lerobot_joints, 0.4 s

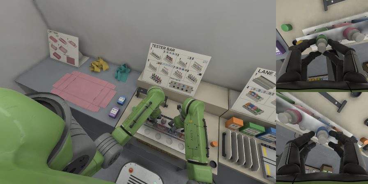R joints -17 -31 76 60 132 132 -152, 427 -89 148, 0 1 -100, 51 -86 -1, 37, tips 18 -26 147, 18 26 147, -18 26 146, -18 -26 147. L joints -19 -30 74 61 49 -133 142, 427 82 149, 1 0 -100, -27 -96 0, 27, tips 18 21 147, 18 -22 147, -18 -8 143, -18 10 143. Torso joints 809. Base. Camera 100 30 848, 55 24 -80, 40 -92 0
{"right_j1.pos": -17.2, "right_j2.pos": -30.8, "right_j3.pos": 75.7, "right_j4.pos": 59.8, "right_j5.pos": 131.8, "right_j6.pos": 132.3, "right_j7.pos": -152.1, "right_grip.pos": 29, "right_thumb_x.pos": 18.1, "right_thumb_y.pos": -26.4, "right_thumb_z.pos": 146.6, "right_index_x.pos": 18.4, "right_index_y.pos": 26.4, "right_index_z.pos": 146.7, "right_middle_x.pos": -18.4, "right_middle_y.pos": 26.1, "right_middle_z.pos": 146.3, "right_ring_x.pos": -18.4, "right_ring_y.pos": -26.3, "right_ring_z.pos": 146.6, "left_j1.pos": -18.5, "left_j2.pos": -29.8, "left_j3.pos": 74.1, "left_j4.pos": 61.1, "left_j5.pos": 48.7, "left_j6.pos": -132.9, "left_j7.pos": 141.7, "left_grip.pos": 22, "left_thumb_x.pos": 18.4, "left_thumb_y.pos": 20.8, "left_thumb_z.pos": 146.5, "left_index_x.pos": 18.4, "left_index_y.pos": -22.3, "left_index_z.pos": 146.9, "left_middle_x.pos": -18.4, "left_middle_y.pos": -8.2, "left_middle_z.pos": 143.4, "left_ring_x.pos": -18.4, "left_ring_y.pos": 9.9, "left_ring_z.pos": 143.4, "t1.pos": 808.8, "forward.pos": 0.0, "left.pos": 0.0, "turn_left.pos": 0.0}

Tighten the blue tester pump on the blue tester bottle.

{"right_j1.pos": -17.9, "right_j2.pos": -29.6, "right_j3.pos": 73.4, "right_j4.pos": 61.9, "right_j5.pos": 130.7, "right_j6.pos": 133.9, "right_j7.pos": -138.8, "right_grip.pos": 11, "right_thumb_x.pos": 18.1, "right_thumb_y.pos": -18.8, "right_thumb_z.pos": 146.6, "right_index_x.pos": 18.4, "right_index_y.pos": 19.5, "right_index_z.pos": 146.7, "right_middle_x.pos": -18.4, "right_middle_y.pos": 20.6, "right_middle_z.pos": 146.3, "right_ring_x.pos": -18.4, "right_ring_y.pos": -19.2, "right_ring_z.pos": 146.6, "left_j1.pos": -17.7, "left_j2.pos": -29.3, "left_j3.pos": 72.4, "left_j4.pos": 63.1, "left_j5.pos": 49.6, "left_j6.pos": -134.0, "left_j7.pos": 128.4, "left_grip.pos": 10, "left_thumb_x.pos": 18.4, "left_thumb_y.pos": 13.2, "left_thumb_z.pos": 144.2, "left_index_x.pos": 18.4, "left_index_y.pos": -9.3, "left_index_z.pos": 142.8, "left_middle_x.pos": -18.4, "left_middle_y.pos": -7.2, "left_middle_z.pos": 143.4, "left_ring_x.pos": -18.4, "left_ring_y.pos": 8.9, "left_ring_z.pos": 143.4, "t1.pos": 808.7, "forward.pos": 0.0, "left.pos": 0.0, "turn_left.pos": 0.0}
